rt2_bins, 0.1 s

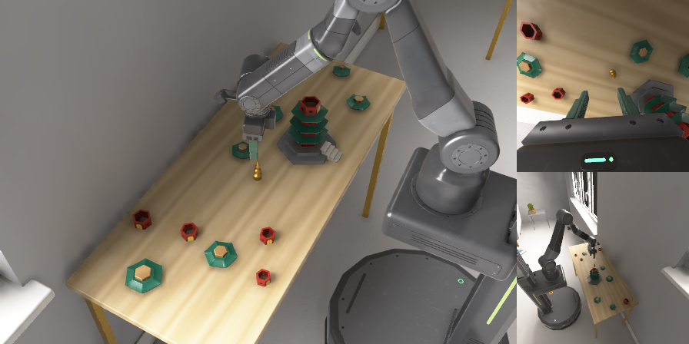R 525 91 858, 1 0 -100, 32 -95 1, 54. Base. Camera 59 966 1852, 31 -60 -74, -89 -47 0

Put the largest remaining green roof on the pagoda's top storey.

0 133 146 124 127 128 124 131 128 128 128
